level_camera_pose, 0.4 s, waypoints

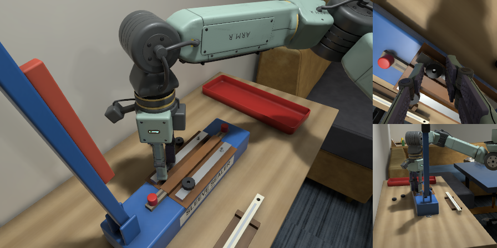R -52 369 328, 0 100 0, 4 0 100, 33. Base. Camera 461, -1 63 77, 100 2 0
R487592332500600500504500600033 B500500500

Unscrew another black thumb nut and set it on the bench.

R487592332500600500581500559033
